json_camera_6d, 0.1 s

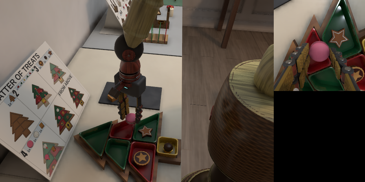R -20 87 825, 1 75 66, 85 34 -40, 43. Camera 1481, 1 -76 -65
{"arm": {"position": [-0.020, 0.087, 0.825], "rotation": [0.526, -0.565, 0.636, 0.851, 0.344, -0.397], "gripper": 0.043}}

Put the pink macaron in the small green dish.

{"arm": {"position": [-0.047, 0.127, 0.782], "rotation": [0.745, -0.433, 0.507, 0.667, 0.490, -0.562], "gripper": 0.041}}
